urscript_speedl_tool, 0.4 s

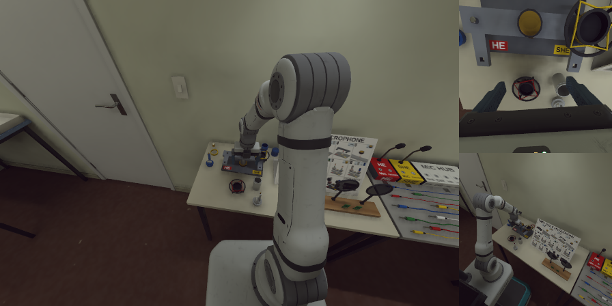R 78 598 508, 0 100 0, 100 0 -4, 105. Base. Camera 739, 0 72 69, 100 0 0

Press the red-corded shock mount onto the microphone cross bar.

speedl(in_tool([-0.137, -0.075, 0.139, -0.02, 0.01, -0.27]), a=5)
rq_move(11)
set_base([0.000, 0.000, 0.000])
